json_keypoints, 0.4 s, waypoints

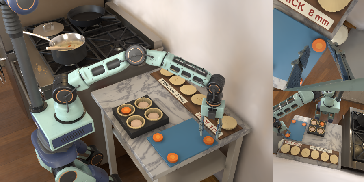R 531 -429 862, 0 0 -100, 65 -76 1, 58. Base. Camera -293 -1140 1941, 41 67 -62, 83 -55 -4
{"arm": {"points": [530.8, -428.6, 982.3, 506.0, -399.6, 862.1, 556.4, -458.5, 862.5]}, "base": [0.0, 0.0, 0.000]}

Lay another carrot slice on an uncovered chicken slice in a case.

{"arm": {"points": [526.8, -433.3, 956.1, 502.0, -404.4, 835.8, 552.5, -463.3, 836.3]}, "base": [0.0, -0.1, 0.000]}
